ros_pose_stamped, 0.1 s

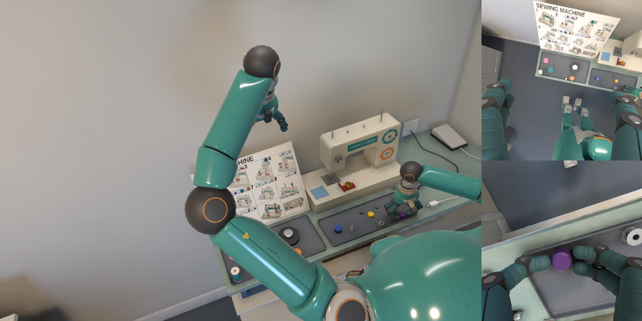R 423 -279 13, -1 0 -100, 27 96 0, 26, tips 0 -22 130, 12 21 131, -12 21 131. L 423 230 601, 27 6 -96, 14 -99 -2, 126, tips 0 75 145, 12 -74 147, -12 -74 147. Base. Camera -246 401 1136, 75 -13 -65, -30 -94 -17
right_pose: {position: {x: 0.4231, y: -0.2789, z: 0.0129}, orientation: {x: -0.134, y: -0.991, z: 0.002, w: 0.003}}
right_gripper: {position: 0.0261}
right_thumb: {thumb_x: 0.0000, thumb_y: -0.0219, thumb_z: 0.1298}
right_index: {index_x: 0.0115, index_y: 0.0214, index_z: 0.1307}
right_middle: {middle_x: -0.0115, middle_y: 0.0212, middle_z: 0.1309}
left_pose: {position: {x: 0.4233, y: 0.2302, z: 0.6011}, orientation: {x: -0.988, y: -0.069, z: -0.140, w: 0.022}}
left_gripper: {position: 0.1261}
left_thumb: {thumb_x: 0.0000, thumb_y: 0.0751, thumb_z: 0.1454}
left_index: {index_x: 0.0115, index_y: -0.0741, index_z: 0.1465}
left_middle: {middle_x: -0.0115, middle_y: -0.0741, middle_z: 0.1465}
base: {forward: 0.0000, left: 0.0000, turn_left: 0.000}

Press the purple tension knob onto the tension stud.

right_pose: {position: {x: 0.4234, y: -0.2791, z: 0.0130}, orientation: {x: -0.134, y: -0.991, z: 0.002, w: 0.003}}
right_gripper: {position: 0.0197}
right_thumb: {thumb_x: 0.0000, thumb_y: -0.0205, thumb_z: 0.1298}
right_index: {index_x: 0.0115, index_y: 0.0164, index_z: 0.1308}
right_middle: {middle_x: -0.0115, middle_y: 0.0162, middle_z: 0.1309}
left_pose: {position: {x: 0.4233, y: 0.2302, z: 0.6012}, orientation: {x: -0.988, y: -0.069, z: -0.140, w: 0.022}}
